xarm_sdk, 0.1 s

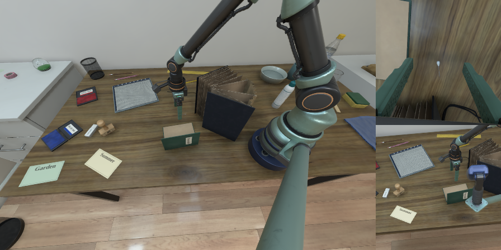R 393 194 46, 3 2 -100, 92 -40 2, 76. Camera 37 414 497, 46 -37 -81, -62 -78 0
arm.set_servo_cartesian([393.1, 193.8, 45.9, 178.6, -1.7, 66.6])
arm.set_gripper_position(809)

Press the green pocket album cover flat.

arm.set_servo_cartesian([374.0, 208.0, 83.5, 176.4, -5.1, 64.4])
arm.set_gripper_position(850)
